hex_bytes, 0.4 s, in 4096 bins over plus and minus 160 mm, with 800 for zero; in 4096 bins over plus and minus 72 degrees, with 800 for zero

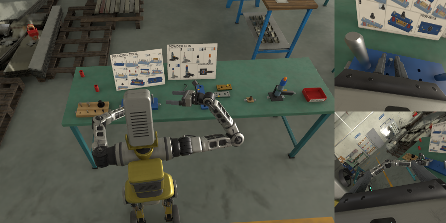R 16 1018 890, -95 20 24, 30 36 88, 110. L -283 1468 1258, -4 53 85, 100 0 5, 24. Base. Camera 1518, -1 79 61, 100 1 0

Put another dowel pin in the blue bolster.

80080080080080080000085B7FE760800800800C91800800800
